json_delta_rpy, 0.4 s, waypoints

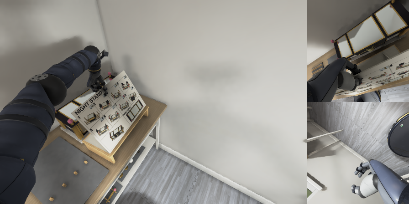R 56 -384 138, 90 -44 4, -2 -13 -99, 30, tips 15 24 125, 24 69 125, 6 69 126, -10 40 66, -21 39 60. L 655 425 339, -12 -51 -85, -3 -85 52, 0, tips 14 -40 124, 24 -51 124, 8 -53 124, -10 -43 56, -22 -41 51. Base. Head 13 44. Camera 129 18 839, 70 17 -69, 23 -97 0

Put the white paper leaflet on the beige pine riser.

{"right": {"position": {"x": 0.7, "y": 0.7, "z": 0.5}, "rotation": {"roll": -0.1, "pitch": -0.2, "yaw": 0.1}, "thumb": {"thumb_x": -0.1, "thumb_y": -0.5, "thumb_z": -0.3}, "middle": {"middle_x": -0.8, "middle_y": -0.2, "middle_z": -0.5}, "ring": {"ring_x": 0.0, "ring_y": 0.1, "ring_z": -1.0}, "little": {"little_x": 0.2, "little_y": -0.1, "little_z": 0.0}}, "left": {"position": {"x": -0.3, "y": 1.4, "z": -2.2}, "rotation": {"roll": 0.2, "pitch": 0.2, "yaw": 0.1}, "grip": 0.01, "thumb": {"thumb_x": -0.2, "thumb_y": 3.3, "thumb_z": 0.4}, "index": {"index_x": 1.6, "index_y": -2.1, "index_z": 0.2}, "middle": {"middle_x": -1.1, "middle_y": -2.5, "middle_z": 0.2}, "ring": {"ring_x": -0.5, "ring_y": 0.6, "ring_z": 0.6}, "little": {"little_x": 0.5, "little_y": 0.0, "little_z": -0.1}}, "head": {"pan": -0.1, "tilt": 0.0}}
